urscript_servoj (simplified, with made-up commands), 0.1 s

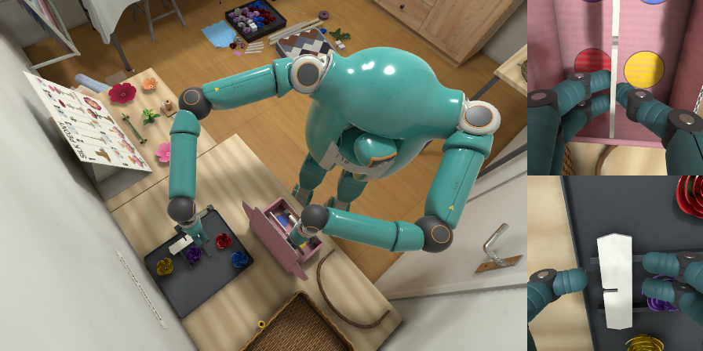R joints 58 72 -61 81 86 -75 -36, 480 -427 46, -1 1 -100, 54 84 1, 41, tips 0 -30 130, 12 28 131, -12 28 131. L joints 83 14 -74 84 72 -86 53, 405 -97 73, 6 -3 -100, -84 54 -6, 0, tips 0 7 146, 12 -9 146, -12 -9 146. Torso joints 484. Base. Camera 674 -187 1050, -43 -8 -90, -32 94 7
right: servoj([1.0092, 1.2483, -1.0676, 1.4052, 1.4987, -1.3148, -0.6339])
right: rq_move(172)
right: set_thumb([0.000, -0.030, 0.130])
right: set_index([0.012, 0.028, 0.131])
right: set_middle([-0.012, 0.028, 0.131])
left: servoj([1.4514, 0.2474, -1.2937, 1.4608, 1.2525, -1.4937, 0.9183])
left: rq_move(255)
left: set_thumb([0.000, 0.007, 0.146])
left: set_index([0.012, -0.009, 0.146])
left: set_middle([-0.012, -0.009, 0.146])
set_torso([0.484])
set_base([0.000, 0.000, 0.0000])

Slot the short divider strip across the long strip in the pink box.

right: servoj([0.9836, 1.2249, -1.0760, 1.3889, 1.4790, -1.2807, -0.6338])
right: rq_move(173)
right: set_index([0.012, 0.029, 0.131])
right: set_middle([-0.012, 0.029, 0.131])
left: servoj([1.4237, 0.2315, -1.3369, 1.4280, 1.2256, -1.4429, 0.9102])
left: set_thumb([0.000, -0.002, 0.141])
left: set_index([0.012, -0.002, 0.143])
left: set_middle([-0.012, -0.002, 0.143])
set_base([0.000, 0.000, -0.0002])
